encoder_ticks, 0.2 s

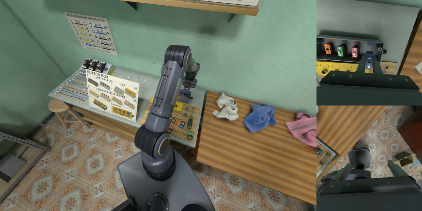R joints 3 2 15 97 -20 86 14, 376 -240 1176, 0 0 -100, 0 -100 0, 110. L joints 25 46 -10 72 -13 52 16, 507 480 876, 0 0 -100, 64 -77 0, 19. Torso joints 555. Base. Head 60 55. Camera 9 63 1557, 29 49 -82, 86 -50 0
2079,2070,2216,3152,1819,3023,2212,110,2330,2570,1934,2872,1905,2641,2225,19,555,0,0,2048,2728,2676

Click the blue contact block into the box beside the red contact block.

2080,2071,2216,3151,1819,3023,2212,110,2333,2576,1934,2871,1905,2636,2224,0,555,0,0,2048,2728,2676
